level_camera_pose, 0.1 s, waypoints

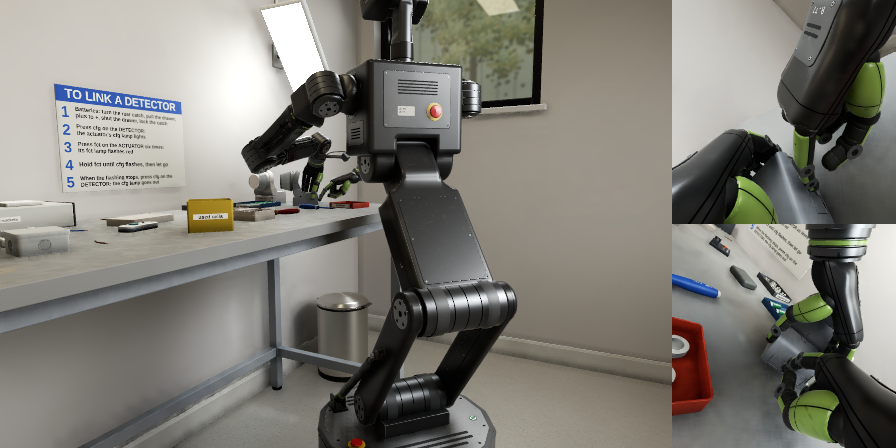R -5 133 1813, -29 96 -2, -95 -29 -8, 0, tips 33 78 95, 29 109 121, 6 40 64, -10 38 59, -22 37 55. L -90 103 1798, -23 97 -1, 4 0 -100, 75, tips 15 -2 124, 21 -92 125, 4 -92 125, -12 -92 122, -27 -94 107. Base. Camera 988, 0 12 99, 100 1 0
R499533703471596498405471492000t500500500i500500500m500500500r500500500l500500500 L477526699477597499504500400075t500500500i500500500m500500500r500500500l500500500 B500500500

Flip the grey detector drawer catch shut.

R497533703472596498404471493000t501500499i500501500l501500500 L478528699478597499504500400061t503454492i500525498m500512499r500507500l497499500 B500501500
